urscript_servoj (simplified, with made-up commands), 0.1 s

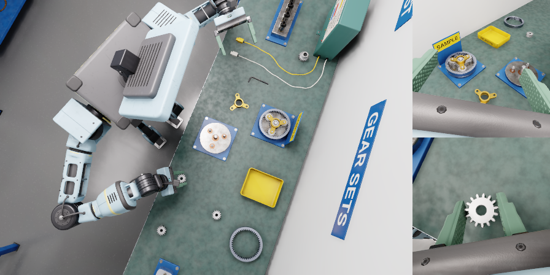R joints 109 65 -80 131 -102 58 15, 464 -181 916, 36 46 -81, 79 -61 0, 40. L joints 36 64 60 143 -77 83 7, 344 339 1183, 82 -47 -32, -54 -82 -20, 110. Torso joints 367. Base. Camera 573 -127 2103, -12 13 -98, 78 63 -1
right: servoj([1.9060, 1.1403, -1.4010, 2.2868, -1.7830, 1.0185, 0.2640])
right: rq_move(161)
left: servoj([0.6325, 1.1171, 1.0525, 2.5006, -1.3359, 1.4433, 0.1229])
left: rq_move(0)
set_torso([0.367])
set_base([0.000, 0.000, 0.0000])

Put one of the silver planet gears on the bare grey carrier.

right: servoj([1.9726, 1.0142, -1.3524, 2.2190, -1.6925, 1.0970, 0.2328])
right: rq_move(184)
left: servoj([0.6319, 1.1161, 1.0524, 2.5001, -1.3361, 1.4438, 0.1217])
